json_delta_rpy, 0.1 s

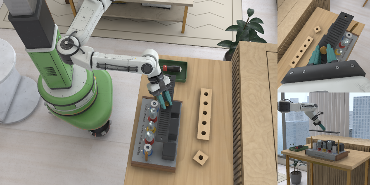R 572 -499 261, 32 -56 -76, -87 -49 0, 23. Base. Camera 469 -1087 1427, -1 49 -87, 100 -3 -3

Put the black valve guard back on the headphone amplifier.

{"arm": {"position": {"x": -17.4, "y": -8.8, "z": -3.5}, "grip": 0.16}}
